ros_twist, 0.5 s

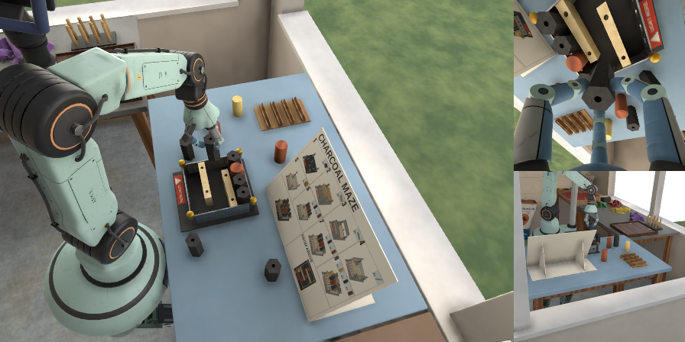R 252 227 196, 12 -7 -99, -51 85 -13, 32, tips 0 -24 146, 21 12 146, -21 12 146. Base. Camera 231 -367 932, 14 53 -84, 97 -24 1

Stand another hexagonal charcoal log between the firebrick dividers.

twist: {linear: {x: -0.011, y: 0.010, z: -0.079}, angular: {x: 0.00, y: 0.00, z: 0.00}}
gripper: {position: 0.018}
thumb: {thumb_x: 0.000, thumb_y: 0.000, thumb_z: 0.000}
index: {index_x: 0.000, index_y: 0.000, index_z: 0.000}
middle: {middle_x: 0.000, middle_y: 0.000, middle_z: 0.000}
cmd_vel: {linear: {x: 0.000, y: 0.000}, angular: {z: 0.000}}
